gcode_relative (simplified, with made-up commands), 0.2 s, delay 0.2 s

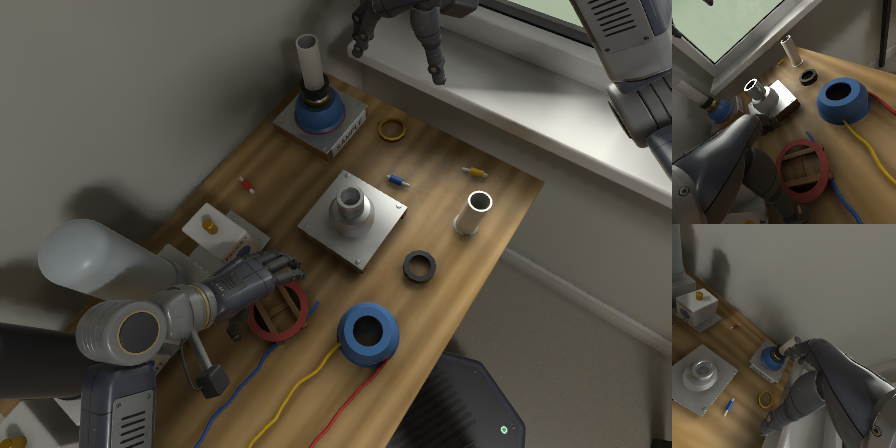R 539 -146 292, 0 0 -100, 88 48 0, 96, tips 15 -12 123, 21 106 124, 4 106 125, -13 107 122, -28 104 102. L 405 170 71, -6 -5 -100, -29 96 -3, 96, tips 15 22 117, 21 -116 119, 4 -117 119, -13 -117 115, -28 -114 95. Base. Camera 226 90 654, 38 -13 -91, -49 -87 -9

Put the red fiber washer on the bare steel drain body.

T2 G91 G1 X-0.7 Y-0.9 Z-21.9 A0.0 B0.1 C-0.5 S96.0
